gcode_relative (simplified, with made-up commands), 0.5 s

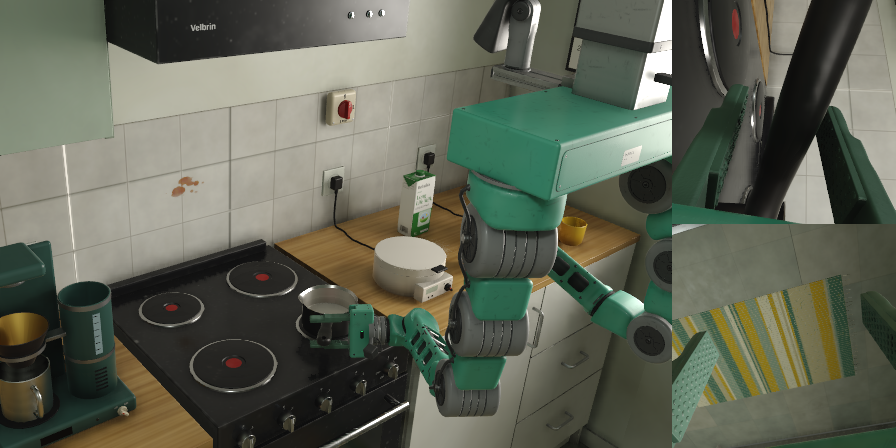R 290 -227 975, 0 0 -100, 0 -100 0, 104. L 488 194 988, 59 80 -4, 21 -11 97, 48. Base. Camera -561 1091 1910, 67 -61 -43, -65 -76 6

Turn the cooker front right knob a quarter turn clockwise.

T2 G91 G1 X-41.0 Y-51.1 Z3.2 A1.4 B1.7 C-1.8 S54.1
